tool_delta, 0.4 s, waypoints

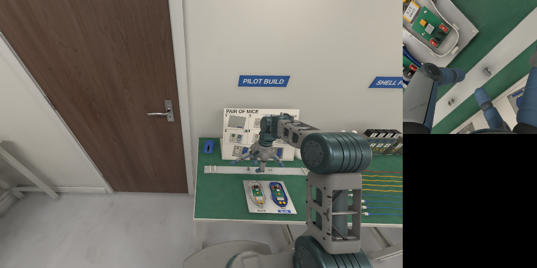R 286 637 498, -1 100 -3, 5 3 100, 28, tips 0 -24 158, 123 0 138, 0 24 158, -124 0 138. Base. Camera 709, 0 64 76, 100 0 0

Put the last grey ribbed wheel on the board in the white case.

R525524510496500501499t500500500i500500500m500500500r501500501 B500500500
